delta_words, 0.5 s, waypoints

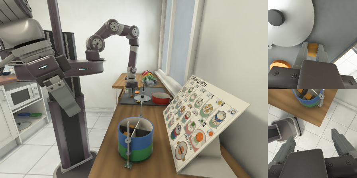R -168 131 294, 30 93 20, 54 0 -84, 94. L -17 362 971, 0 100 0, -93 0 -37, 26. Base. Camera 1250, 0 30 95, 100 -1 0

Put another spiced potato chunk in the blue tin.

R right 0 tipaway 0 L right 9 up 38 near 46 cw 3 close 3 B500500500
